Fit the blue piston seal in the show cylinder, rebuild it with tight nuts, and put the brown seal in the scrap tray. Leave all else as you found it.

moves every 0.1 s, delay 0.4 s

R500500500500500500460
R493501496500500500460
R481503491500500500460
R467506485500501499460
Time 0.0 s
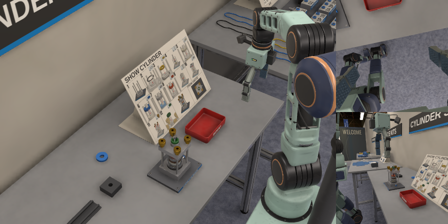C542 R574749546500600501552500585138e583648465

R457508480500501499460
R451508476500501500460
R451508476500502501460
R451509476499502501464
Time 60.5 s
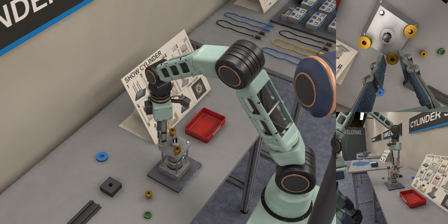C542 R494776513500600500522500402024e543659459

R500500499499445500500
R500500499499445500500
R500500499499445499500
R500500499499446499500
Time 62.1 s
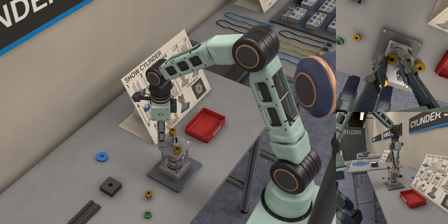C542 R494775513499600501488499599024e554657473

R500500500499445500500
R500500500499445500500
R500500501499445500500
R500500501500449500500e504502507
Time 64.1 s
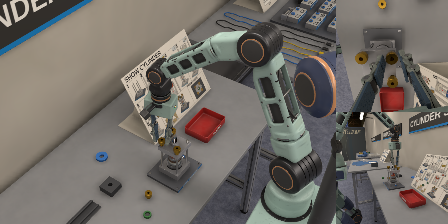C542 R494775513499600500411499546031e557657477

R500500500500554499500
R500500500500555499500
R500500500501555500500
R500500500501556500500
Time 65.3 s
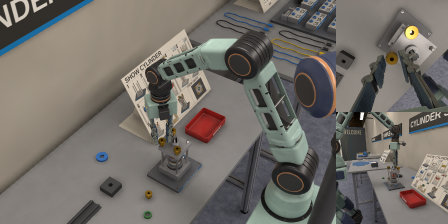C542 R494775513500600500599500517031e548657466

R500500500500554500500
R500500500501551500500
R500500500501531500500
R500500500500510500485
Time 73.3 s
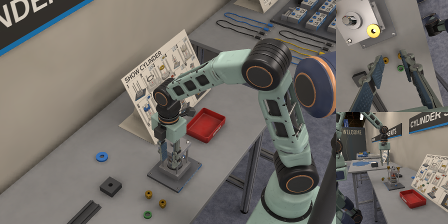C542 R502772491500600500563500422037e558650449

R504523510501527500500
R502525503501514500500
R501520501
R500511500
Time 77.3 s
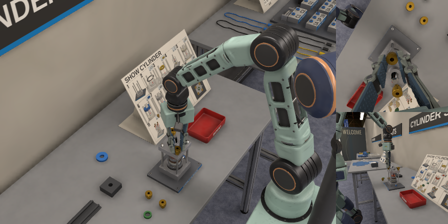C542 R507776504500600500410500457023e564652467

R500499501500505500508
R500500500500524500500
R500500499500544500500
R500500499500553500500
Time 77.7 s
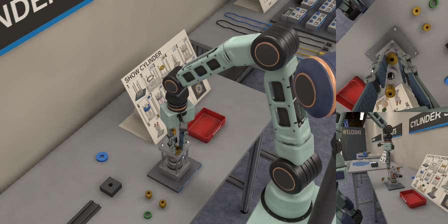C542 R507776504500600500412500453023e564652467

R500500499500555500500
R500501500501554500500
R500500500501555500500
R500500500500554500500
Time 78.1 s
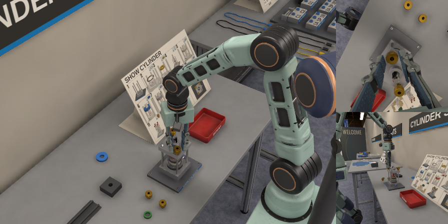C542 R507776504500600500400500496031e563652466

R500500500500555500500
R499500500500556499500
R499500500500554499500
R500501500501555500500
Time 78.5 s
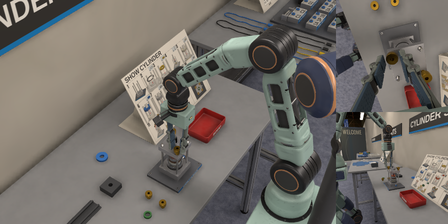C542 R507776504499600500429499570031e562652464

R500501500501556500500
R500500500501555500500
R500500500500555500500
R500500500500556500500
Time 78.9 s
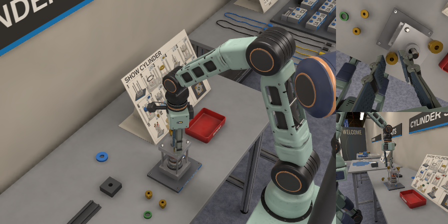C542 R507776504500600500504500600031e560652462

R500500500501556500500
R500500500501555500500
R500500500501555500500
R500500500501554500500
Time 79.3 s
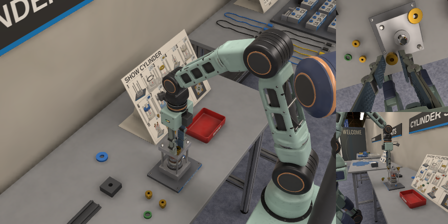C542 R507776504500600500577500564031e558652460

R500500500500555500500
R501500500500554500500
R500500500501555500500
R500500499501555500500
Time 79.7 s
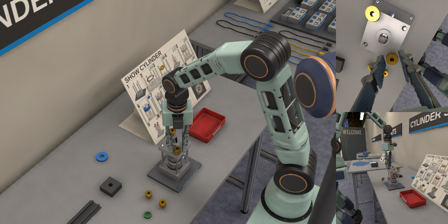C542 R507776504500600500599500485031e556652457

R500500499501554501500
R500500500501554500500
R500500500501551500500e491503489
R499500500501531500500
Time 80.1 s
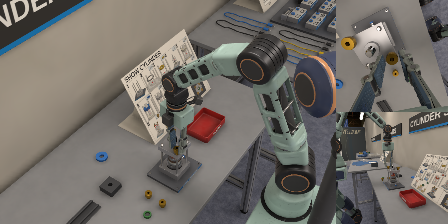C542 R507776504501600500556500417031e553653454

R500500500500510500485
hold
R500500501500496500500
R500500500500477500500
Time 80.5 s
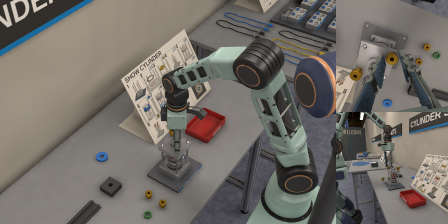C542 R507777504500600500483500401031e551654450

R500500500500456500500
R500500500499447500500
R500500500499445500490
R500500500499445500500
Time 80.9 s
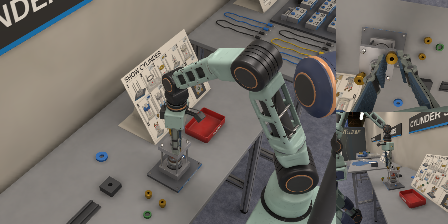C542 R507776504500600500486500401024e551653451

R500500500499444499500
R500500500499445499500
R500500501499446499500
R500500501499446500500
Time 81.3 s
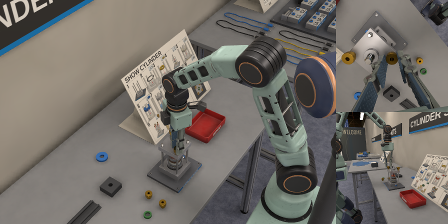C542 R507776504500600500561500421024e554652455

R500500501499444499500
R500500501499445499500
R500500501499444499500
R500500501500446500500
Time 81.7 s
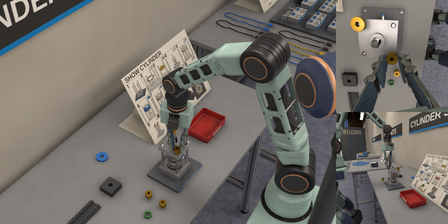C542 R507776504500600501598500480023e556652457

R500500500500445500500
R500500500499445500500
R500500500499445500500
R500500500499444500500
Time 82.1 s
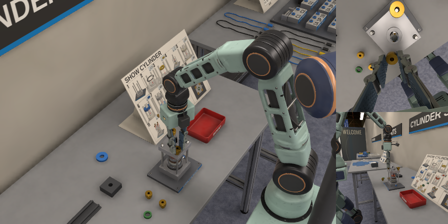C542 R507776504500600500573500568023e559652460

R500500500499445500500
R500500500499445500500
R500500500499446500500e501500503
R500500500499446500500
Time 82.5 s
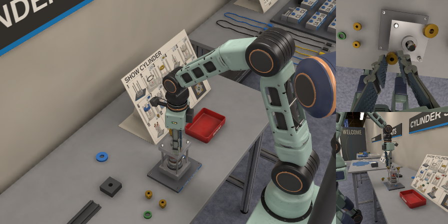C542 R507776504500600500510500599023e560652462

R500499500499444500500
R500499500499444500500
R500499500499444500500
R500499500499444500500
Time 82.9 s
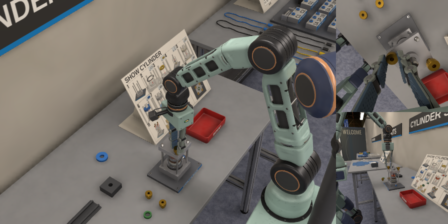C542 R507776504500600500426499567023e562651464

R500499500500449500500
R500499500500468500500
R500499500500489500500
hold
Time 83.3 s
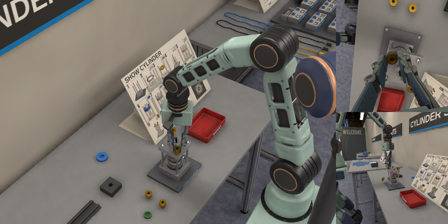C542 R507776504500600500400500490023e563652466

hold
R500499500500500500510
R500499500500504500507
R500500500500524500500
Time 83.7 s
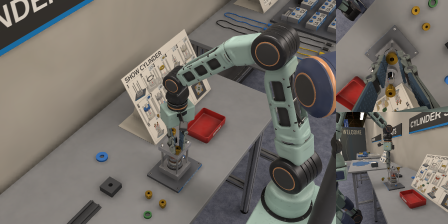C542 R507776504500600500412500453023e564652467

R500501500500544500500
R500500499500553499500
R500500499500555499500
R500500500501555500500
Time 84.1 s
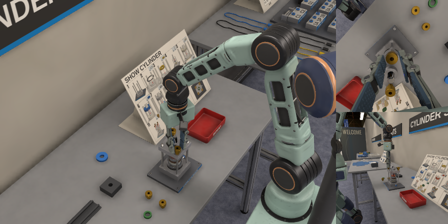C542 R507776504500600500409500459031e564652467

R500501500501556500500
R500500500500555500500
R500500500500555500500
R500500500501554500500
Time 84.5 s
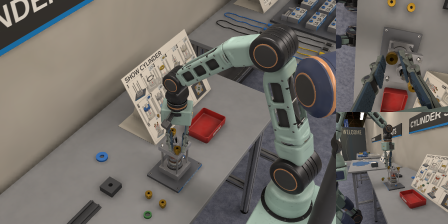C542 R507776504500600500403500526031e562652465

R500500500501554499500
R500500500500554500500
R500500500500555500500
R500500500500555500500
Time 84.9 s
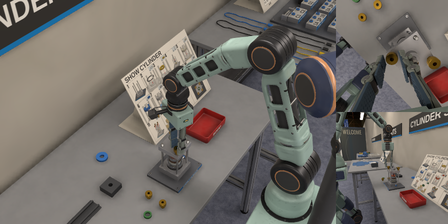C542 R507776504499600500455500589031e561651463

R500500500501554500500
R500500500501554500500
R500500500500555500500
R500500500500556500500
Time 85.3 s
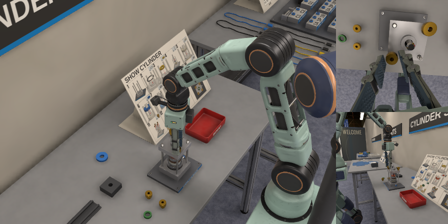C542 R507776504500600500545500589031e559652460

R500500500501555500500
R500500500501554500500
R500500500501555500500
R500500500501556500500
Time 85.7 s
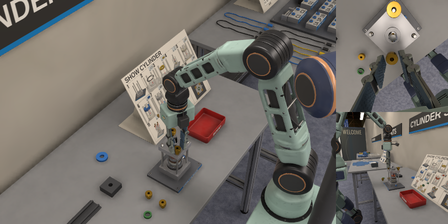C542 R507776504500600500593500537031e558652459

R500500500500554500500
R500500500500554500500
R500500500501552500500
R500500500501532500500
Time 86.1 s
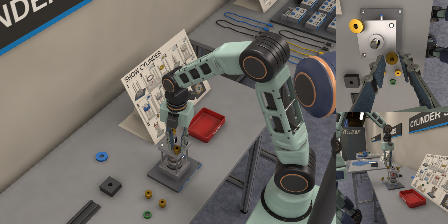C542 R507776504500600500590500456031e556652456

R500500500501511500485
hold
R500500500500496500500
R500500500499476500500
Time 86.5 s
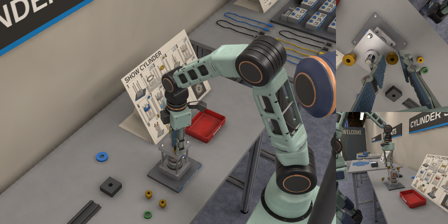C542 R507776504501600500530499405031e553653454

R500500500499456500500
R500500500499447500500
R500500500499444500490
R500500500499444500500
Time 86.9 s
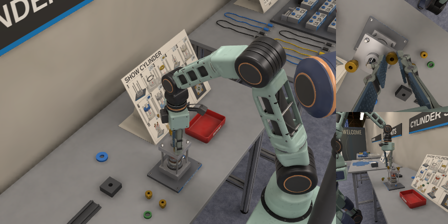C542 R507776504501600500527500404024e553653454

R500500500499446500500e502500503
R500500500499445499500
R500500500500445499500
R500500500499446500500
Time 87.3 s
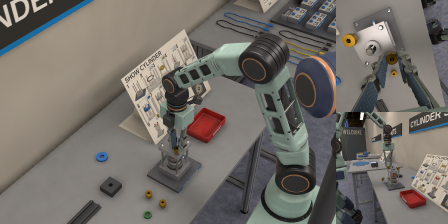C542 R507776504500600500588500452023e556652457

R500500501499446500500
R500500500499445500500
R500500500500444500500
R500500500499444500500
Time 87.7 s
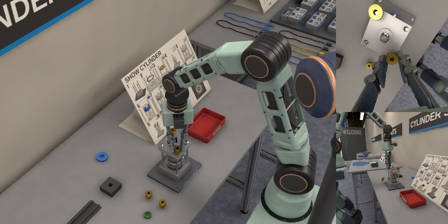C542 R507776504500600501597500523023e557652458

R500500500499445500500
R500500500499445500500
R500500500499445500500
R500500500499445500500
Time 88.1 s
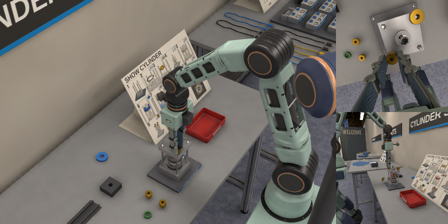C542 R507776504500600501540499592023e559652461

R500500500499446500500
R500500500499446500500
R500500500499445500500
R500499500499444500500
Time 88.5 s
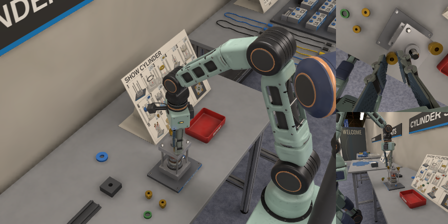C542 R507776504500600500458500591023e561651463

R500499500500445500500
R500499500500444500500
R500499500500449500500
R500499500500468500500
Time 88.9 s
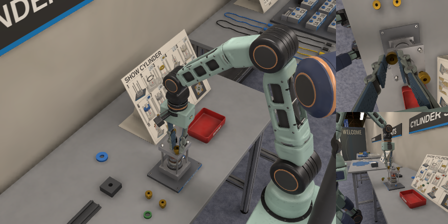C542 R507776504500600500409500541023e563652465

R500499500500489500500
hold
hold
R500499500500500500510
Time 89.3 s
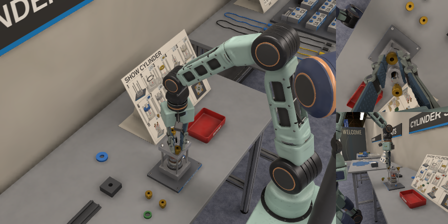C542 R507776504500600500408500462023e564652467

R500499500500504500508
R500499500500524500500
R500501500500544500500
R500501500500552500500
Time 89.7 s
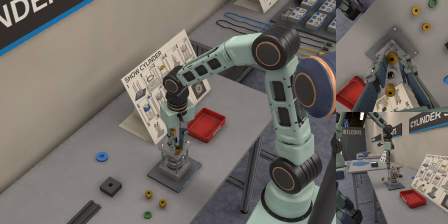C542 R507776504500600500412500453023e564652467

R500500500500554500500
R500500500500556499500
R500500500500556499500
R500500500501555500500
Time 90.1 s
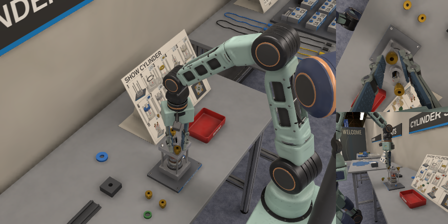C542 R507776504500600500400500495031e563652466

R500500500501554500500
R500500499500555500500
R500500500500556500500
R500500500501554499500
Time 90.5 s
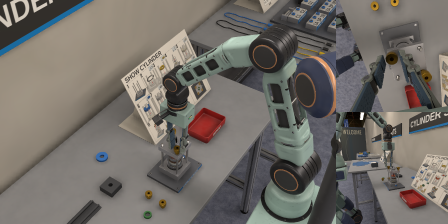C542 R507776504500600500423500564031e562652465

R500500500501555500500
R500501500500555500500
R501500500500555500500e493501493
R500500500501555500500
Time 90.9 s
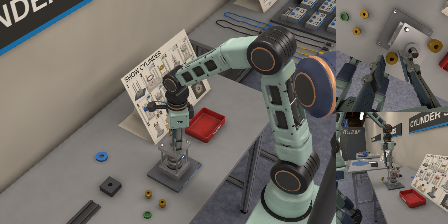C542 R507775504500600500505500600031e560652462

R500500499501554500500
R500500500500554500500
R500500501500555500500
R500500500501554500500
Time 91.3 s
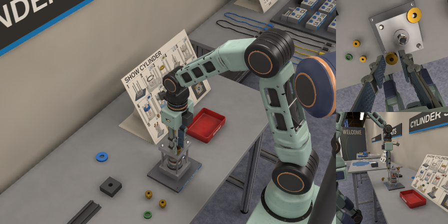C542 R507776504500600500571500571031e559652460

R500500500501554500500
R500500500501555500500
R500500500501555500500
R500500500501555500500
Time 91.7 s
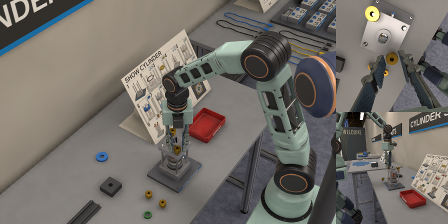C542 R507776504500600500599500486031e556652457

R500500500500551500500
R500500500500532500500
R499500500501511500485
R500500500
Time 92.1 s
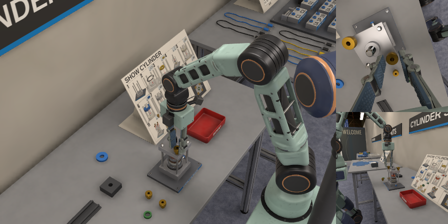C542 R507776504500600500564500423031e554652454

R500500500500495500500
R500500500499476500500
R500500500499456500500
R500500500499447500500
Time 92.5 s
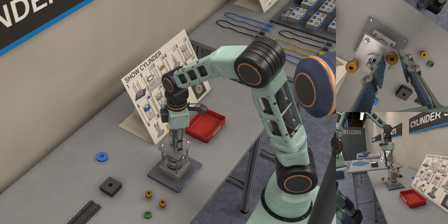C542 R507776504501600500521500402028e553653453

R500500500499445500490
R500500500499446500500
R500500500499446500500
R500500500499445499500
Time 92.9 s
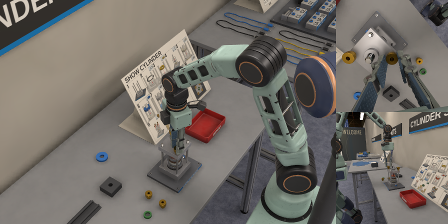C542 R507776504500600500561500421024e555652455

R500500500499445499500
R500500501499444499500
R500500501499446499500
R500500500499446499500
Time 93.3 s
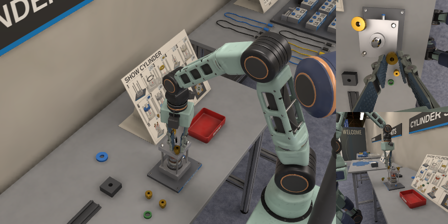C542 R507776504500600501600501491024e557652457

R500500500500445500500
R500500500500445500500
R500500500499445500500
R500500500499445500500
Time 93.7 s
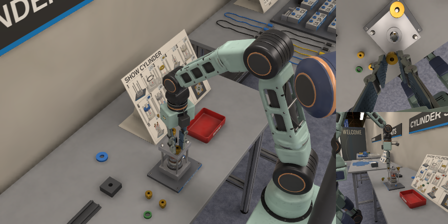C542 R507776504500600500573500568024e559652460

R500500500499444500500
R500500500499445500500
R500500500499446500500e502500502
R500500500499445500500
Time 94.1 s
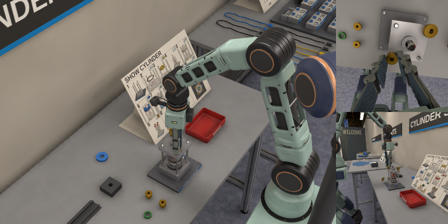C542 R507776504500600500500500600024e561651462

R500499500499444500500
R500499500499444500500
R500499500499445500500
R500499500499445500500
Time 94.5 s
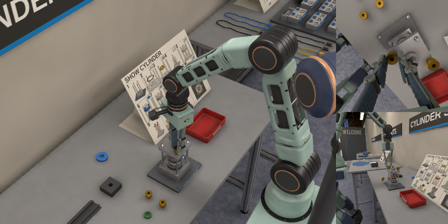C542 R507775504500600500426499567024e562651464

R500499500500449500500
R500499500500468500500
hold
hold
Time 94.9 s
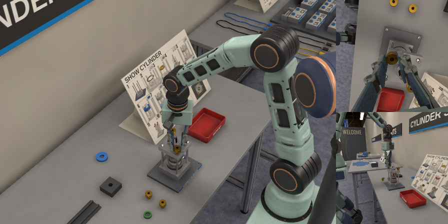C542 R507775504500600500400500500024e563652466

R500499500500500500500
hold
R500499500500500500510
R500499500500500500507
